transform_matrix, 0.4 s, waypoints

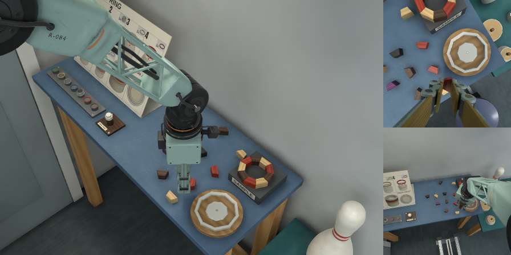R 717 -62 89, 0 1 -100, -65 -76 -1, 18. Base. Camera 279 -567 1069, 45 49 -75, 74 -68 0
matrix: 0.759 -0.651 0.003 0.717 -0.651 -0.759 0.011 -0.062 -0.005 -0.010 -1.000 0.089; gripper: 0.018
base: 0.000 0.000 0.000

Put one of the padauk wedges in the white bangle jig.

matrix: 0.515 -0.857 0.001 0.716 -0.857 -0.515 -0.003 -0.143 0.003 0.000 -1.000 0.087; gripper: 0.013
